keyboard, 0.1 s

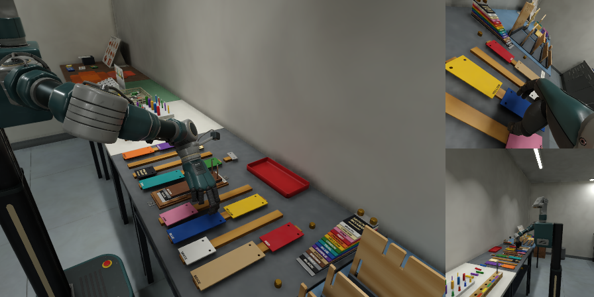R -49 540 653, 1 100 -1, 53 -1 -85, 62, tips 15 8 125, 24 85 126, 6 85 126, -10 40 66, -21 39 59. Base. Camera 598, 0 47 88, 100 0 0

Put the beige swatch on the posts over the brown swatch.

> d8 s21
